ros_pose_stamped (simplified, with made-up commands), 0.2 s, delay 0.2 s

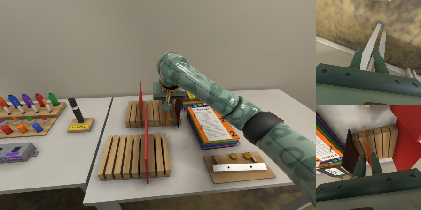R 608 -151 998, 41 -7 -91, 14 99 -2, 15. L 294 149 662, 19 -22 -96, 8 97 -21, 28. Base. Head -12 37. Camera 171 -18 1337, 78 -17 -61, -21 -98 0
right_pose: {position: {x: 0.6081, y: -0.1509, z: 0.9979}, orientation: {x: 0.065, y: 0.975, z: -0.023, w: 0.213}}
right_gripper: {position: 0.0148}
left_pose: {position: {x: 0.2936, y: 0.1489, z: 0.6618}, orientation: {x: 0.030, y: 0.988, z: -0.109, w: 0.102}}
left_gripper: {position: 0.0285}
base: {forward: 0.0000, left: 0.0000, turn_left: 0.000}
head: {pan: -0.214, tilt: 0.649}

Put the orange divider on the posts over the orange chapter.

right_pose: {position: {x: 0.6081, y: -0.1508, z: 0.9963}, orientation: {x: 0.065, y: 0.974, z: -0.022, w: 0.214}}
right_gripper: {position: 0.0000}
base: {forward: 0.0000, left: 0.0001, turn_left: 0.000}
